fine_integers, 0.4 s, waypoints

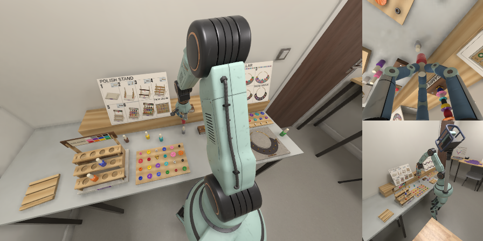R 417 -229 973, 8 -11 -99, 90 -42 12, 12, tips 0 -16 145, 11 6 145, -12 6 145. Base. Head -43 49. Camera 27 157 1557, 48 -45 -75, -68 -73 0
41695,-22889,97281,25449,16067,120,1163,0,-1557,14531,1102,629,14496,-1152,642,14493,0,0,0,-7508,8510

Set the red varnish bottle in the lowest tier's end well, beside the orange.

42827,-8641,101707,24700,17542,206,0,0,-933,14211,215,138,13997,-348,218,14042,0,12,-1,-7489,8512
